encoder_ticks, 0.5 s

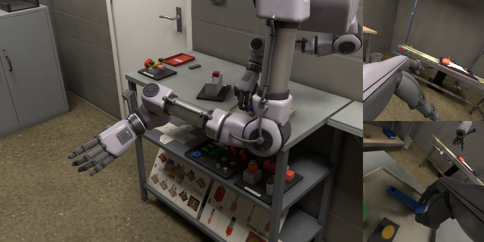R joints -23 26 110 60 -75 -79, 259 -287 35, 1 -1 -100, 17 99 -1, 28, tips 15 24 124, 22 67 125, 5 67 125, -12 41 57, -27 39 53. L joints -6 9 107 126 66 -47, 492 392 176, 81 27 -51, 24 -96 -12, 96, tips 15 12 123, 26 -105 124, 5 -106 125, -16 -106 122, -40 -102 103. Torso joints 647. Base. Camera -154 1020 734, 42 -76 -49, -89 -46 -4
1787,2342,3295,2726,1199,1154,28,15,24,124,22,67,125,5,67,125,-12,41,57,-27,39,53,1975,2151,3267,3483,2804,1510,96,15,12,123,26,-105,124,5,-106,125,-16,-106,122,-40,-102,103,647,0,0,2048

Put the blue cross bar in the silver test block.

1694,2536,3339,2700,1605,1396,13,20,63,107,20,45,117,5,47,117,-12,43,56,-28,41,51,1976,2150,3267,3482,2804,1510,96,15,12,123,26,-105,124,5,-106,125,-16,-106,122,-40,-102,103,647,0,0,2048
